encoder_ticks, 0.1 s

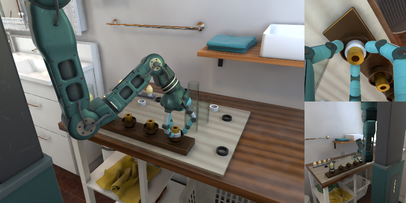R joints 23 -3 124 -25 -89 -146, 351 -168 79, 0 0 -100, -44 90 -1, 42, tips 0 -31 152, 24 14 151, -25 14 151. Torso joints 730. Base. Camera -256 -492 528, 74 51 -44, 55 -84 -4
2313,2018,3461,1763,1035,387,42,0,-31,152,24,14,151,-25,14,151,730,0,0,2048

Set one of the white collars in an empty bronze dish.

2313,2019,3463,1764,1032,385,54,0,-34,153,30,17,153,-31,18,153,730,0,0,2048
